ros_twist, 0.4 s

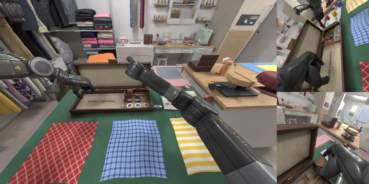R 671 -94 923, 37 1 -93, 41 -90 15, 20, tips 15 22 124, 15 69 125, 6 45 62, -10 42 56, -22 42 51. L 569 260 927, 15 10 -98, -57 82 -1, 26, tips 15 -19 124, 15 -75 125, 6 -43 74, -10 -40 66, -21 -39 59. Base. Head -3 30. Camera 171 -3 1270, 77 -4 -64, -5 -100 1

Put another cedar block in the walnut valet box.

right_twist: {linear: {x: 0.012, y: 0.020, z: -0.026}, angular: {x: 0.25, y: -0.40, z: -0.48}}
right_gripper: {position: 0.005}
right_thumb: {thumb_x: 0.000, thumb_y: 0.000, thumb_z: 0.000}
right_index: {index_x: 0.000, index_y: 0.000, index_z: 0.000}
right_middle: {middle_x: 0.000, middle_y: 0.000, middle_z: 0.000}
right_ring: {ring_x: 0.000, ring_y: 0.000, ring_z: 0.000}
right_little: {little_x: 0.000, little_y: 0.000, little_z: 0.000}
left_twist: {linear: {x: 0.000, y: 0.000, z: 0.000}, angular: {x: 0.00, y: 0.00, z: 0.00}}
left_gripper: {position: 0.025}
left_thumb: {thumb_x: 0.000, thumb_y: 0.000, thumb_z: 0.000}
left_index: {index_x: 0.000, index_y: 0.000, index_z: 0.000}
left_middle: {middle_x: 0.000, middle_y: 0.000, middle_z: 0.000}
left_ring: {ring_x: 0.000, ring_y: 0.000, ring_z: 0.000}
left_little: {little_x: 0.000, little_y: 0.000, little_z: 0.000}
cmd_vel: {linear: {x: 0.000, y: 0.000}, angular: {z: 0.000}}
head: {pan: 0.00, tilt: 0.00}
